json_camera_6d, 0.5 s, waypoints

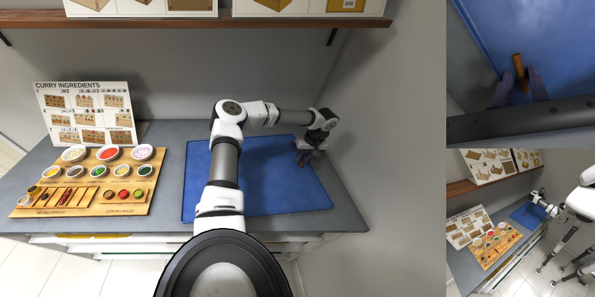R 353 49 722, 0 67 74, -100 -4 3, 26. Base. Head 0 48. Camera 591, 0 -67 -74
{"arm": {"position": [0.353, 0.049, 0.722], "rotation": [-0.046, 0.741, -0.670, -0.999, -0.037, 0.028], "gripper": 0.026}, "base": [0.000, 0.000, 0.000], "head": [0.000, 0.837]}

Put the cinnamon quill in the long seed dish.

{"arm": {"position": [0.353, 0.052, 0.725], "rotation": [-0.046, 0.742, -0.669, -0.999, -0.036, 0.028], "gripper": 0.009}, "base": [0.000, 0.000, 0.000], "head": [-0.002, 0.837]}
